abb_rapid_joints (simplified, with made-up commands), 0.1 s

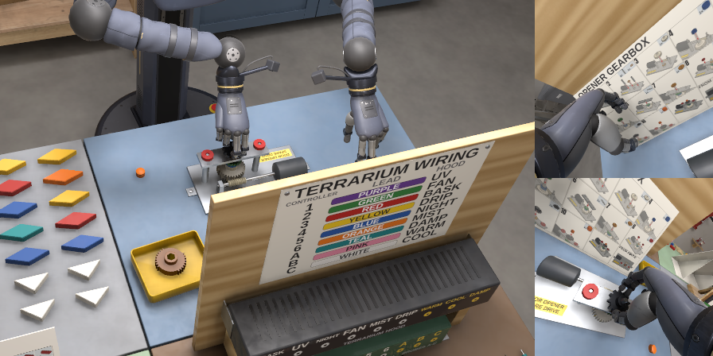R joints 104 29 -108 101 62 -75 93, 592 -102 125, 0 0 -100, 97 -24 0, 37, tips 15 21 124, 24 74 125, 6 70 125, -10 41 62, -22 40 57. L joints 94 11 -75 43 64 -70 28, 769 103 222, 0 0 -100, -100 7 0, 59, tips 15 -10 124, 24 -83 126, 7 -83 125, -10 -40 66, -21 -39 59. Torso joints 623. Camera 1674 -745 1571, -52 36 -78, 43 89 13
T_ROB_R: MoveAbsJ [103.7,28.8,-108.1,101.3,61.5,-75.3,92.9], v10, fine, tool0;
T_ROB_R: g_MoveTo 36.5;
T_ROB_R: Set_thumb [15.4,20.6,124.3];
T_ROB_R: Set_index [23.8,74.0,125.1];
T_ROB_R: Set_middle [6.2,70.1,124.9];
T_ROB_R: Set_ring [-10.1,40.9,62.4];
T_ROB_R: Set_little [-21.8,40.2,56.8];
T_ROB_L: MoveAbsJ [93.7,10.6,-75.2,42.7,63.8,-70.1,28.4], v10, fine, tool0;
T_ROB_L: g_MoveTo 58.8;
T_ROB_L: Set_thumb [15.0,-9.7,124.3];
T_ROB_L: Set_index [24.1,-83.4,125.6];
T_ROB_L: Set_middle [6.6,-83.5,125.3];
T_ROB_L: Set_ring [-9.7,-40.0,65.9];
T_ROB_L: Set_little [-21.0,-39.0,59.3];
Set_torso [623.0];

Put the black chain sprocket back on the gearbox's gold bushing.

T_ROB_R: MoveAbsJ [105.8,29.2,-106.3,101.2,64.1,-77.1,91.0], v100, fine, tool0;
T_ROB_R: g_MoveTo 33.8;
T_ROB_R: Set_thumb [15.1,22.5,124.3];
T_ROB_R: Set_index [23.8,71.3,124.8];
T_ROB_R: Set_middle [6.1,71.3,125.0];
T_ROB_R: Set_ring [-10.1,40.6,63.9];
T_ROB_R: Set_little [-21.3,39.8,57.5];
T_ROB_L: MoveAbsJ [93.7,10.8,-75.2,43.0,63.8,-70.2,28.5], v20, fine, tool0;
T_ROB_L: g_MoveTo 58.6;
T_ROB_L: Set_thumb [15.1,-9.4,124.3];
T_ROB_L: Set_middle [6.5,-83.7,125.3];
T_ROB_L: Set_ring [-9.7,-40.1,65.4];
T_ROB_L: Set_little [-20.7,-39.1,59.3];
